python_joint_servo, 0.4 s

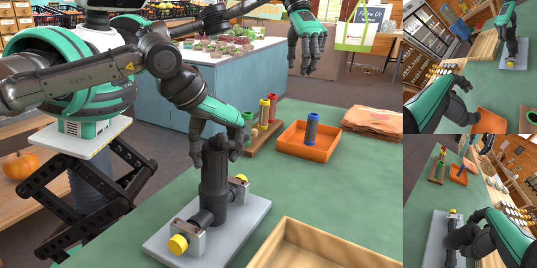R joints 2 91 22 121 104 -66 -10, 444 -289 166, 0 0 -100, 75 66 0, 52, tips 15 13 125, 24 80 126, 7 80 125, -10 40 66, -21 39 60. L joints 115 31 -82 72 110 -74 -18, 593 49 269, 1 0 -100, -46 89 -1, 56, tips 15 -11 124, 23 -82 126, 6 -82 126, -10 -40 66, -21 -39 59. Torso joints 204. Base. Camera 534 -776 441, -21 88 -42, 97 23 0
right.servo_j([0.042, 1.586, 0.384, 2.111, 1.819, -1.144, -0.172])
right.gripper.move(0.052)
right.move_thumb(0.015, 0.013, 0.125)
right.move_index(0.024, 0.080, 0.126)
right.move_middle(0.007, 0.080, 0.125)
right.move_ring(-0.010, 0.040, 0.066)
right.move_little(-0.021, 0.039, 0.060)
left.servo_j([2.009, 0.533, -1.423, 1.264, 1.911, -1.284, -0.322])
left.gripper.move(0.056)
left.move_thumb(0.015, -0.011, 0.124)
left.move_index(0.023, -0.082, 0.126)
left.move_middle(0.006, -0.082, 0.126)
left.move_ring(-0.010, -0.040, 0.066)
left.move_little(-0.021, -0.039, 0.059)
torso.move(0.204)
base.move(0.000, 0.000, 0.000)

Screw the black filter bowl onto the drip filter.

right.servo_j([-0.372, 1.944, 0.583, 1.749, 2.503, -1.316, -1.317])
right.move_ring(-0.010, 0.041, 0.066)
left.servo_j([2.007, 0.533, -1.424, 1.262, 1.912, -1.283, -0.324])
left.move_thumb(0.015, -0.011, 0.125)
left.move_middle(0.006, -0.083, 0.126)
